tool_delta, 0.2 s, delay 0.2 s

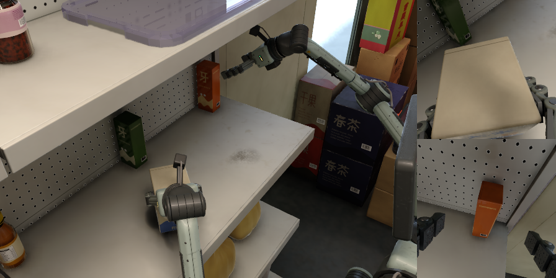R 64 586 1148, -70 56 45, 54 0 84, 116. L -103 679 693, -20 61 77, 97 0 25, 85. Camera 766, -1 60 80, 100 2 0

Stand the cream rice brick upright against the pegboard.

R500500499500500500499 L533440534528501478490
